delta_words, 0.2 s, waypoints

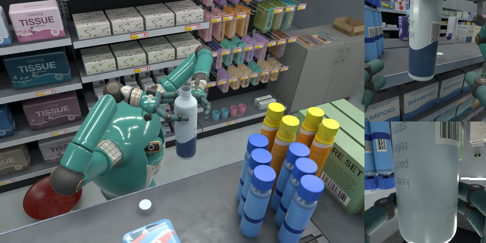R 15 581 762, 97 18 -16, 16 0 99, 62, tips 0 -38 145, 12 41 147, -12 40 147. L 39 705 909, -18 2 -98, -98 -1 18, 103, tips 0 61 146, 12 -60 147, -12 -59 147. Camera 2078, 0 64 77, 100 -1 0

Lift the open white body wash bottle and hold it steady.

R left 4 up 1 away 11 ccw 1 close 15t500524494i500479497m500479497 L left 6 up 7 near 32 tipnear 1 open 1t500500500i500500500m500500500
